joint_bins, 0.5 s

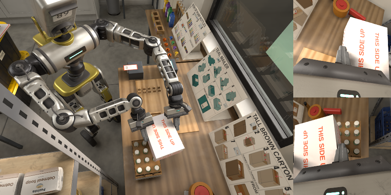R joints 78 7 -83 72 -141 90 93, 601 -36 183, 57 -25 -79, -46 -88 -6, 0. L joints 85 24 -91 56 -87 47 -2, 685 110 186, 49 -38 -79, -55 -83 6, 0. Torso joints 447. Base. Camera 751 -250 948, -33 44 -84, 76 65 4

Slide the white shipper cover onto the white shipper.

128 128 128 128 128 128 128 0 128 128 128 128 128 128 128 0 128 128 128 118
